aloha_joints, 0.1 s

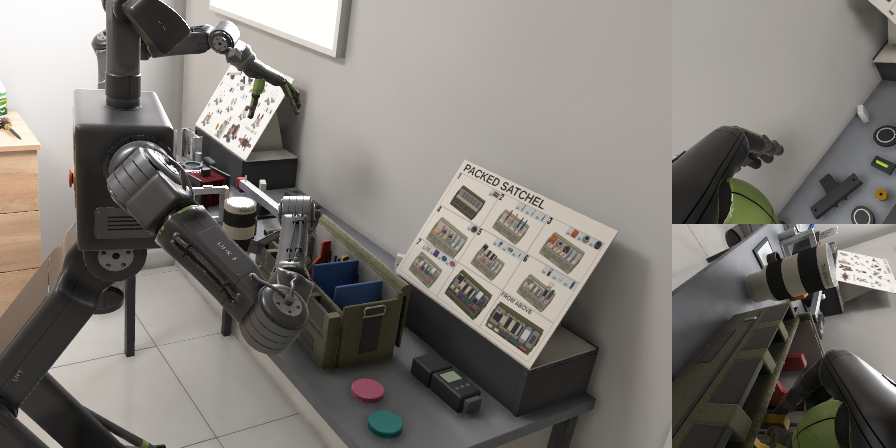R joints 47 45 -59 127 59 -58 -36, 408 -46 138, 52 9 -85, -13 99 3, 1, tips 15 35 124, 16 57 126, 7 45 62, -10 43 56, -22 42 51. L joints 15 105 8 120 96 -59 26, 420 355 372, 17 -2 -99, -97 17 -17, 96, tips 15 12 123, 21 -106 124, 4 -106 125, -13 -107 122, -28 -104 102. Torso joints 431. Base. Camera -80 -1362 814, 35 85 -38, 93 -34 12
[0.270, 1.834, 0.140, 2.100, 1.669, -1.037, 0.447, 1.00, 0.015, 0.012, 0.123, 0.021, -0.106, 0.124, 0.004, -0.106, 0.125, -0.013, -0.107, 0.122, -0.028, -0.104, 0.102, 0.828, 0.780, -1.024, 2.223, 1.027, -1.004, -0.632, 0.01, 0.015, 0.035, 0.124, 0.016, 0.057, 0.126, 0.007, 0.045, 0.062, -0.010, 0.043, 0.056, -0.022, 0.042, 0.051, 0.431, 0.000, 0.000, 0.000]

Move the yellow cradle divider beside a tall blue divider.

[0.270, 1.834, 0.140, 2.100, 1.669, -1.037, 0.447, 1.00, 0.015, 0.012, 0.123, 0.021, -0.106, 0.124, 0.004, -0.106, 0.125, -0.013, -0.107, 0.122, -0.028, -0.104, 0.102, 0.826, 0.779, -1.025, 2.222, 1.024, -1.002, -0.632, 0.09, 0.015, 0.028, 0.123, 0.015, 0.064, 0.125, 0.007, 0.045, 0.065, -0.011, 0.042, 0.058, -0.022, 0.041, 0.053, 0.431, 0.000, 0.000, 0.000]
